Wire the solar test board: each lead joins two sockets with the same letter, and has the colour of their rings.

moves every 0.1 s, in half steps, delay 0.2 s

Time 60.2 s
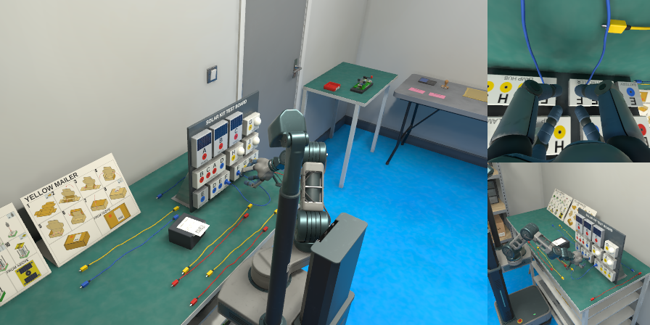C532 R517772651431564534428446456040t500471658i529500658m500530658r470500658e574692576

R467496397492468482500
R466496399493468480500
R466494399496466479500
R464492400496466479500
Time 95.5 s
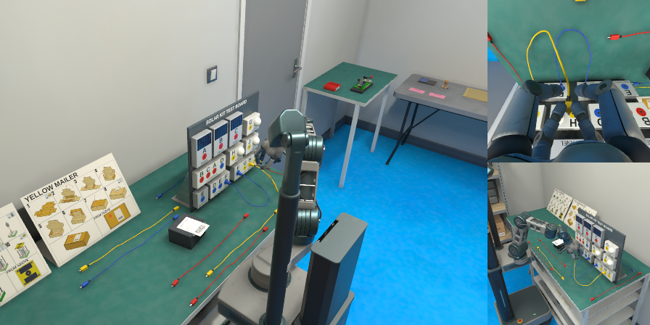C532 R532748649461587529408465482028t500472658i528500658m500518659r481500659e567677561

R428538543502496501500
R439524537
R455512529
R475504518
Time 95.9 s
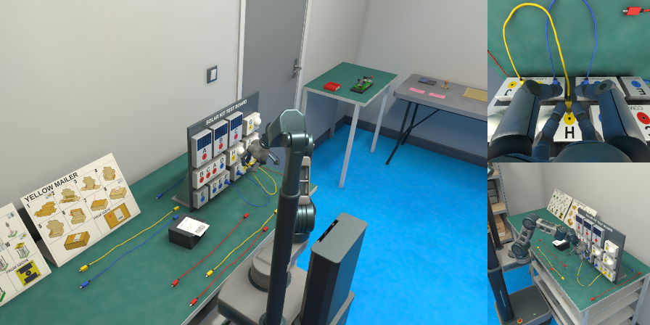C532 R517757658459586529409464478028t500472658i528500658m500518659r481500659e560681572

R489502506
hold
R498500499
hold
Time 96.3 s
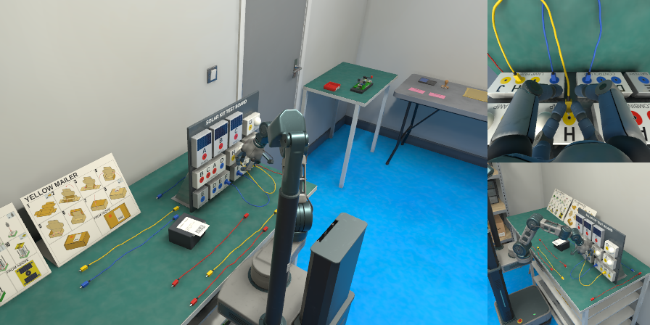C532 R512758661459586529409464478028t500472658i528500658m500518659r481500659e556683577

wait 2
R491498505
R485496511
R482496512
R488498508
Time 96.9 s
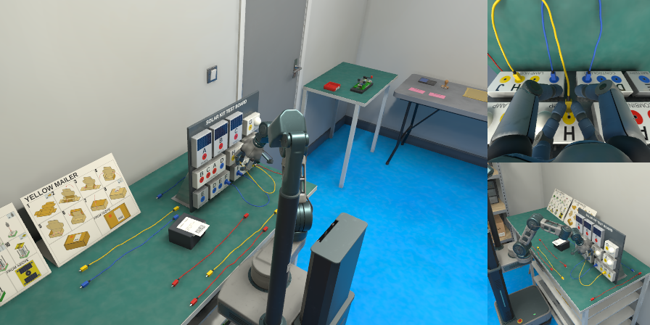C532 R511758662459586529409464478028t500472658i528500658m500518659r481500659e555683577

R493496506501500503500
R494498504503500503500
R495498502506500507500
R495496502507500509500
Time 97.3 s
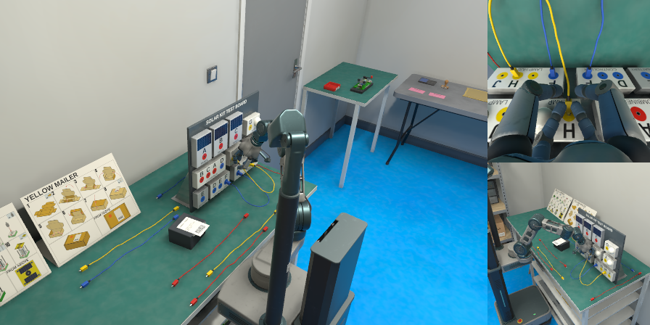C532 R509758664458586529410464477028t500472658i528500658m500518659r481500659e554683579

R494496504507500509500
R492496503507500509500
R492496503m500497498r504500498
Rm500496497r506500496
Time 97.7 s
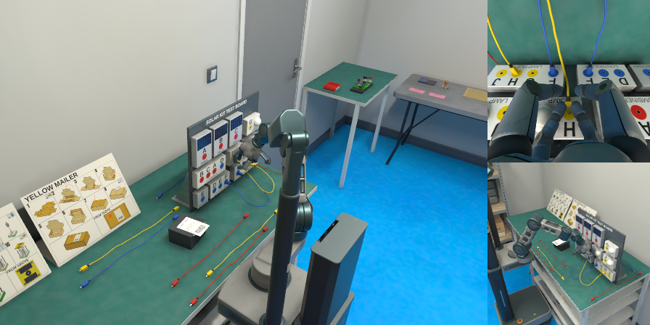C532 R509758664454582532412460476027t500472658i528500658m500518659r481500659e555683578

Rm500495496r507500496
Rm500493495r509500495
Rm500490495r512500494
Rm500488495r515500493
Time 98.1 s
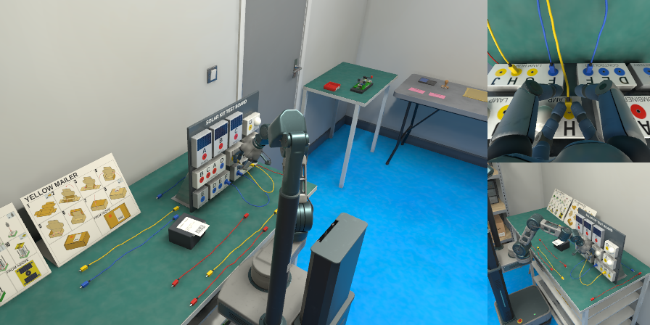C532 R509757664452581533412459476028t500472658i528500658m500518658r481500658e556683578

hold
R492496503505500504500
R490494502506500507500
R490492502507500509500
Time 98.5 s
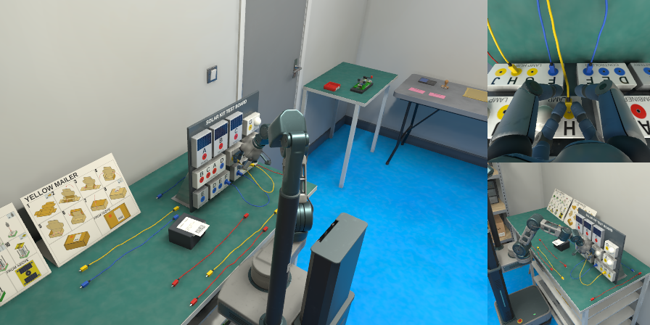C532 R508757664452581534412458476028t500472658i528500658m500518657r481500658e556683578

R490490504509498510500
R488490504510498513500
R492496503508500512500
R495496502
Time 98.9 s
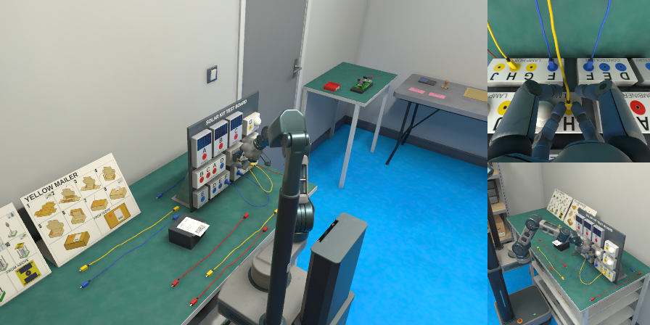C532 R507756664447576537415454473028t500472658i528500658m500518658r482500658e558683576

R496496500
R496498500
R496502498
R496502500
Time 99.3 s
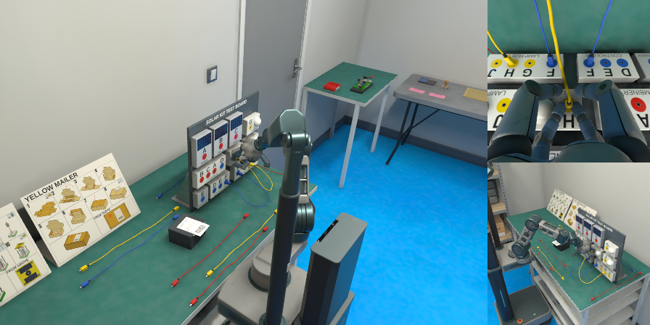C532 R507756665444573539417452473029t500472658i528500658m500519658r482500658e559683576

R496502500
hold
hold
hold
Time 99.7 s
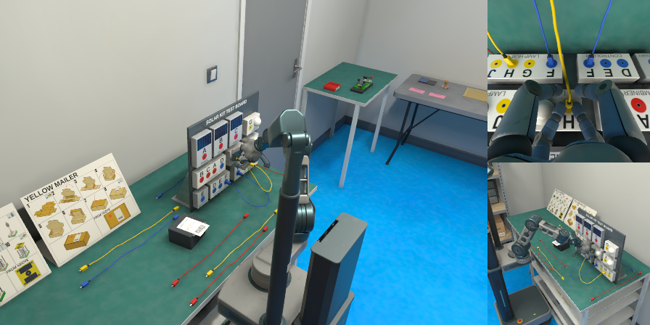C532 R507756665444573540417451473029t500472658i528500658m500519658r482500658e558683576

hold
R496502500
R495504502
hold
R495504502
hold
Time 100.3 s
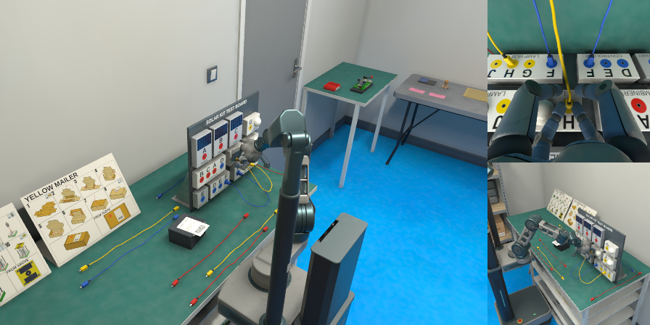C532 R507756665444573540417451473029t500472658i528500658m500519658r482500658e559683576

R494504504
hold
hold
hold
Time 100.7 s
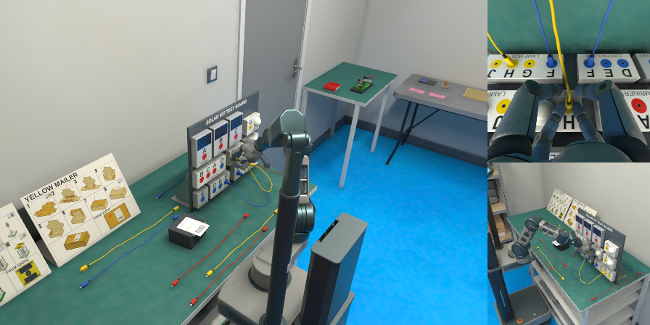C532 R507756665444573540417451472028t500472658i528500658m500519658r482500658e559683577

Rm500508500r493500500
Rm500508499r492500499
hold
Rm500509501r492500500
Rm500510504r492500503
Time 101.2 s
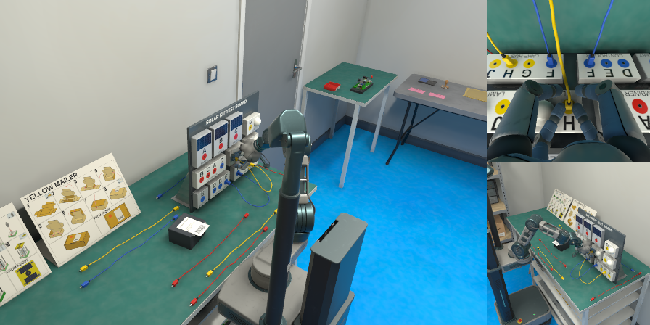C532 R506756665444573540417451472032t500472658i528500658m500522656r478500656e558683577

Rm500507504r494500504
Rm500502503r501500503
Rm500499502r504500502
Rm500497502r505500501
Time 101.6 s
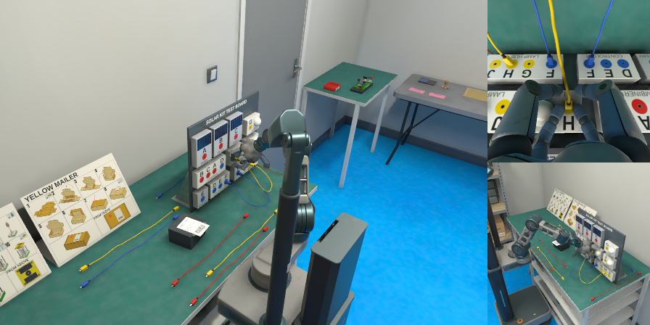C532 R506756665444573540417451472033t500472658i528500658m500523657r477500657e558683577

Rr503500501
hold
Rm500504500r496500499
Rm500507499r492500499
